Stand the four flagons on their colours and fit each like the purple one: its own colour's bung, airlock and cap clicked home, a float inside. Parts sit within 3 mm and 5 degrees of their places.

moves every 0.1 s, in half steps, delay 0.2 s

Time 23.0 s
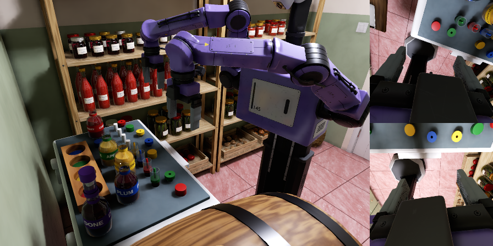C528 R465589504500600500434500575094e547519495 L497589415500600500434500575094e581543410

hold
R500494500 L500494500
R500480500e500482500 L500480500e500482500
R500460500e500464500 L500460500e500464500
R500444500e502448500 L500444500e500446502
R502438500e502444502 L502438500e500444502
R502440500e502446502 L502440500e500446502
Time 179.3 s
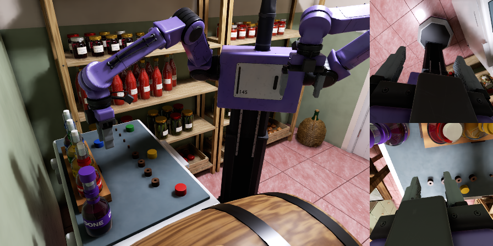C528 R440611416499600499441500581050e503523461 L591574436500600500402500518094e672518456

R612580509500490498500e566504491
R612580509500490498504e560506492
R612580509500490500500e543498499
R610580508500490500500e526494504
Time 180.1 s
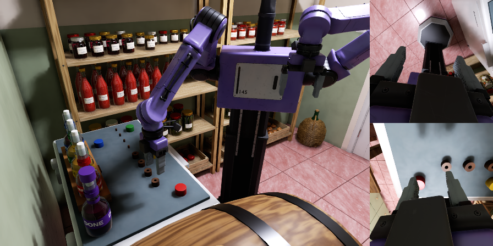C528 R477639419499600500432500573058e519523460 L591574436500600500402500518094e672518456

R586574506500492500500e509524481
R558562504e506526479
R528542503e501520484
hold
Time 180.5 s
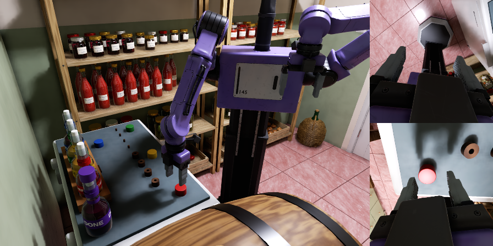C528 R493653420499600500428500570058e521526457 L591574436500600500402500518094e672518456

R502506500
hold
hold
R502512500
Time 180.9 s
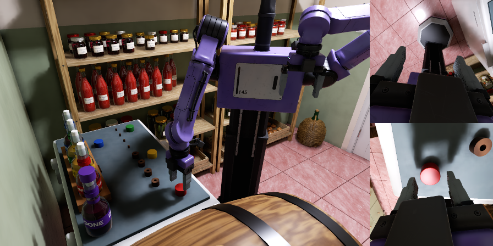C528 R494654420500600500428500570058e521528456 L591574436500600500402500518094e672518456

R504528499
R504540499
R502542498500500500493
R500532500
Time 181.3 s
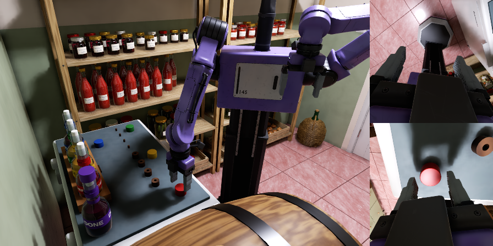C528 R495659420500600500428500570058e520530454 L591574436500600500402500518094e672518456

R500520500
hold
R500502500
hold
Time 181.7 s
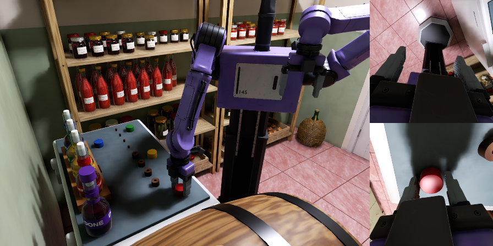C528 R495662420500600500428500570051e519533452 L591574436500600500402500518094e672518456

R498500500500500500469
hold
hold
hold
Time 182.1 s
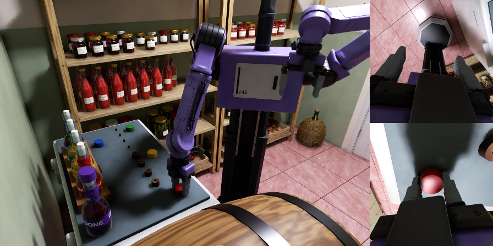C528 R495662420500600500428500570041e518533452 L591574436500600500402500518094e672518456

R500488502
R500468502
R486440500
R466414498500502500500
R438404496500506500500
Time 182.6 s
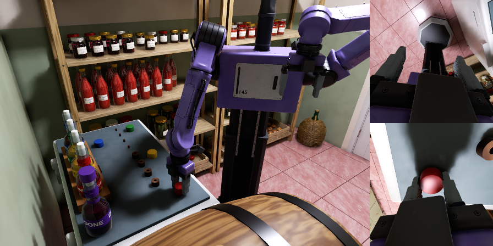C528 R494658420500600500428500570041e519530454 L591574436500600500402500518094e672518456

R416406494500508500500
R400414493500510500500e473470526
R394418492500510500500
R394418492500510500500
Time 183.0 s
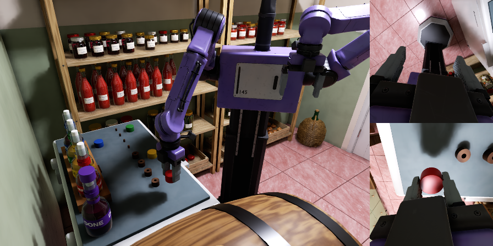C528 R482642419500600500431500572041e516522460 L591574436500600500402500518094e672518456

R396418493500510500500
R396418493500510500500
R393418494502510500500
R393420494502510500500
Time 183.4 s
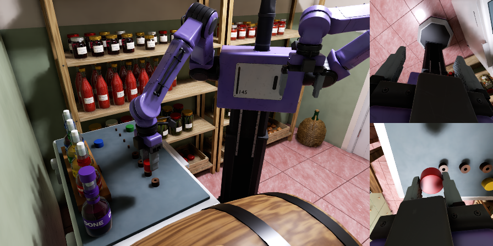C528 R462627418500600499436501577041e510519463 L591574436500600500402500518094e672518456

R394420492500510500500
R394420492500510502500
R394418492500510502500e448510506
R394420492500510502500e445518503
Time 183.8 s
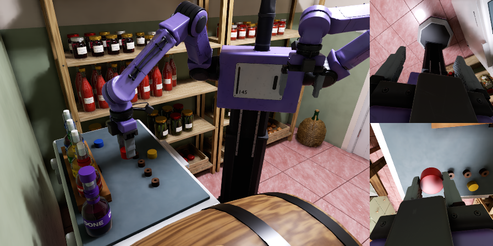C528 R444613417500600500440500580041e501519466 L591574436500600500402500518094e672518456

R392422492500510500500
R388438491500510500500
R384460493500510500500
R400494493500508502500
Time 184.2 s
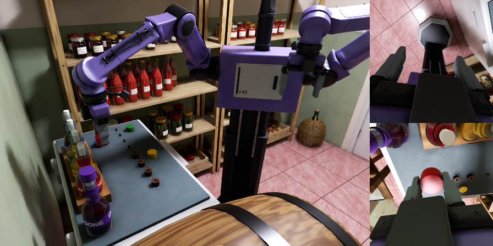C528 R426601415501600500445500584041e490523467 L591574436500600500402500518094e673518456

R432528495500506502500
R468542497
R492536497
R500520498
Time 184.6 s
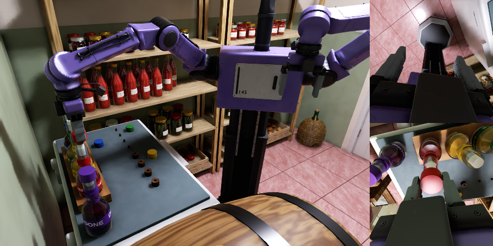C528 R414603415500600500448500586041e479532466 L590574436500600500402500518094e672518456

R502510500
hold
hold
R500502500
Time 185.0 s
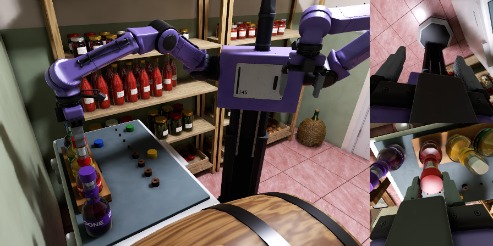C528 R414606415500600500448500586041e479533465 L591574436500600500402500518094e672518456

hold
hold
hold
hold
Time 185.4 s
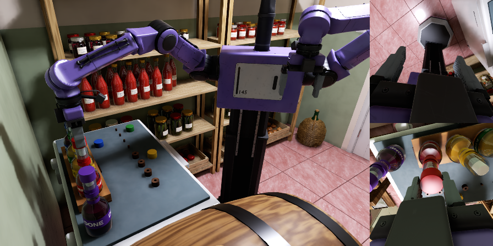C528 R414606415500600500448500586041e479533465 L591574436500600500402500518094e672518456

R500502500
R502504498
R502506498
R502506498
R500510500
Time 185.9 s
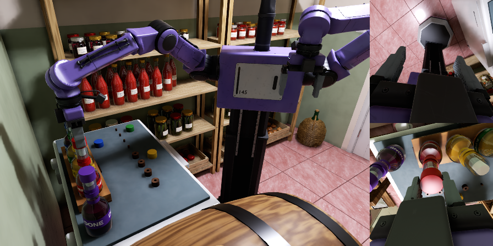C528 R414607415500600500448500586041e479533465 L591574436500600500402500518094e672518456

R500512500
hold
R500506500
hold
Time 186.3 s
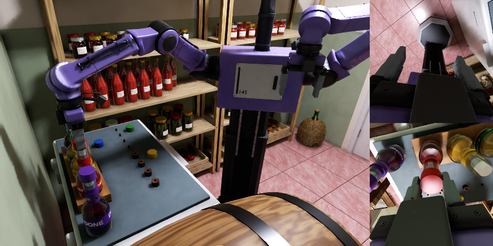C528 R415609414500600500448500586041e479534464 L591574436500600500402500518094e672518456

hold
hold
R500510500
R500520500
R500528500
